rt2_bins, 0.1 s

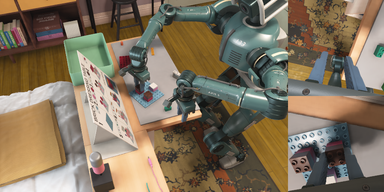R 565 -36 53, 0 0 -100, 40 -92 0, 30. L 459 243 120, 1 0 -100, 4 -100 0, 31. Base. Camera 789 862 1028, -17 -64 -75, -96 29 -3

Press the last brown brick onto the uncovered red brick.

0 128 128 132 128 128 128 253 128 128 128 128 128 128 183 128 128 128
